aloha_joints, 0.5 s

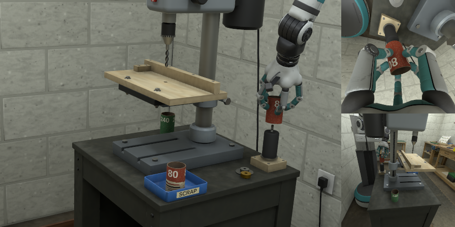R joints -31 25 133 -57 29 132, 446 114 197, 27 -31 -91, 60 -68 41, 48, tips 0 -31 146, 27 -9 145, 19 26 145, -20 26 146, -28 -9 145. Torso joints 780. Camera -208 1484 575, 58 -77 -28, -79 -61 5
[-0.539, 0.443, 2.325, -0.990, 0.502, 2.299, 0.31, 0.000, -0.031, 0.146, 0.027, -0.009, 0.145, 0.019, 0.026, 0.145, -0.020, 0.026, 0.146, -0.028, -0.009, 0.145, 0.780]

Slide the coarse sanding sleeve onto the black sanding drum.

[-0.581, 0.541, 2.297, -1.139, 0.546, 2.488, 0.21, 0.000, -0.022, 0.142, 0.020, -0.004, 0.141, 0.008, 0.014, 0.139, -0.008, 0.013, 0.139, -0.019, -0.004, 0.142, 0.780]
